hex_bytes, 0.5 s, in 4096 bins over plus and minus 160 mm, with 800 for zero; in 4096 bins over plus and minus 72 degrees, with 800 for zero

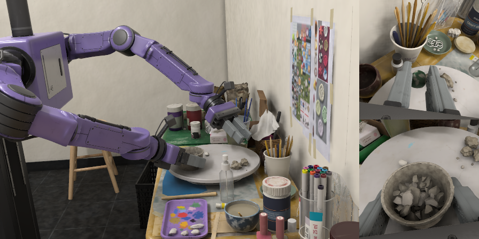R -1 438 1089, 67 48 56, 64 0 -77, 81. L 157 389 1113, 52 54 -66, -79 0 -62, 24. Camera 503, -2 28 96, 100 8 0

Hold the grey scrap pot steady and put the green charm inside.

80080080080080080028A74BC1F57C78B769858C73
